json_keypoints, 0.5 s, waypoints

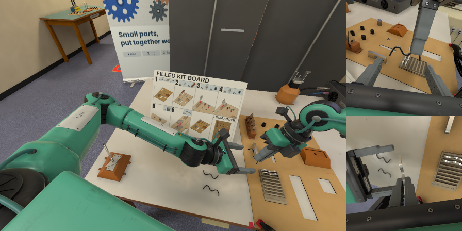R 494 -122 930, -17 31 -93, 47 -81 -35, 4. L 491 -84 900, 47 -81 -34, -87 -50 1, 83. Base. Camera 130 34 1387, 65 30 -70, 42 -91 0
{"right": {"points": [513.9, -159.3, 1042.1, 488.4, -111.9, 934.2, 499.6, -131.4, 925.7]}, "left": {"points": [435.5, 14.3, 941.7, 446.7, -109.3, 900.7, 536.3, -57.7, 900.1]}, "base": [0.0, 0.0, 0.000]}

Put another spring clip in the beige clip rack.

{"right": {"points": [518.5, -174.0, 1060.2, 504.2, -137.4, 946.3, 503.4, -156.9, 941.9]}, "left": {"points": [412.8, 27.8, 972.3, 421.4, -88.2, 912.7, 501.2, -25.7, 892.3]}}
